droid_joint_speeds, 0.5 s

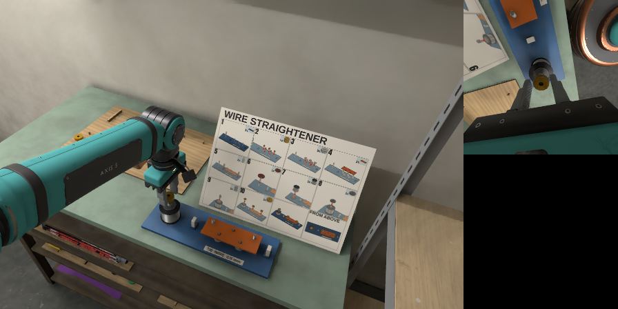R joints 26 -8 113 0 74 -89, 518 -218 107, 0 0 -100, -89 45 0, 37. Camera -41 -347 763, 74 -4 -67, 1 -100 7

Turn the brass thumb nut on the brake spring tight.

[0.00, 0.00, 0.00, 0.00, 0.01, -1.18, 0.81]
